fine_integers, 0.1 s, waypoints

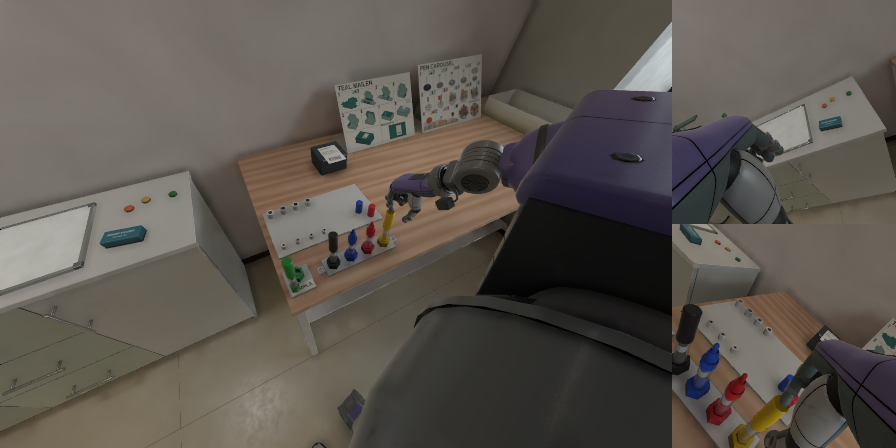R 267 -446 155, 4 0 -100, 100 -4 4, 17, tips 15 23 124, 15 68 125, 6 43 74, -10 40 66. L 445 266 444, 0 0 -100, -100 0 0, 96, tips 15 12 123, 21 -106 124, 4 -106 125, -13 -107 122. Base. Head -45 50. Camera 101 -52 579, 46 -46 -77, -71 -71 0
26698,-44563,15468,22497,21560,443,1722,1487,2322,12431,1469,6802,12525,583,4286,7366,-982,4018,6610,44539,26629,44417,22216,-22201,56,9600,1506,1204,12307,2107,-10568,12423,400,-10621,12530,-1251,-10690,12154,0,0,0,-7851,8729

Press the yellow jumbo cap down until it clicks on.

26257,-44756,15187,22718,21711,42,2230,1506,2294,12431,1475,7745,12634,667,4342,7317,-984,4016,6547,44602,26473,44530,22213,-22208,-3,9600,1506,1204,12307,2107,-10568,12423,400,-10621,12530,-1251,-10690,12154,-5,-2,0,-7801,8724
